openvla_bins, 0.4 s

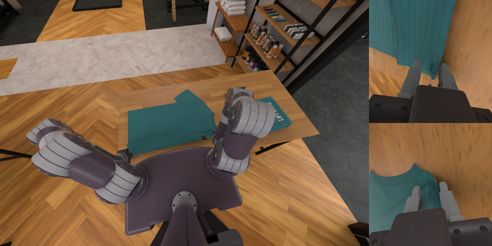R 232 92 898, 18 -2 98, 19 98 -2, 32. L -371 211 836, -8 5 100, 19 98 -3, 33. Base. Camera 869, 0 -45 -89

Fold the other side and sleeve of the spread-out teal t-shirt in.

128 127 119 126 128 128 103 129 127 113 122 130 127 104 128 128 128
